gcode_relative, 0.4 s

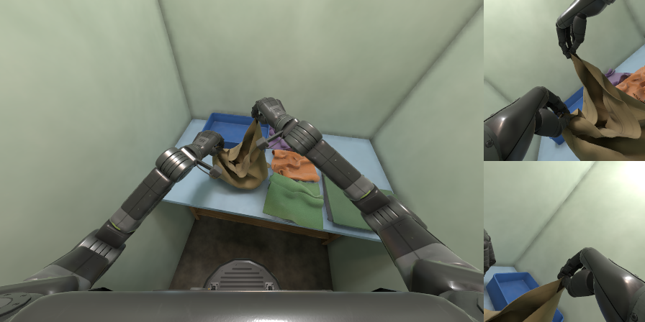R 563 -49 324, 64 31 -70, 63 30 71, 0, tips 11 50 120, 21 51 124, 4 57 127, -12 50 122, -28 51 109. L 495 85 226, 47 -19 -86, -80 33 -50, 0, tips 15 -46 121, 20 -60 126, 4 -57 125, -12 -52 122, -28 -54 110. Base. Head 0 50. Camera 69 0 666, 64 0 -77, 0 -100 0

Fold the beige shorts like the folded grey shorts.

T1 G91 G1 X1.2 Y-3.6 Z26.4 A0.8 B-2.8 C-2.3 S0.0
T2 G91 G1 X32.3 Y24.2 Z36.3 A-3.2 B-7.2 C0.6 S0.0
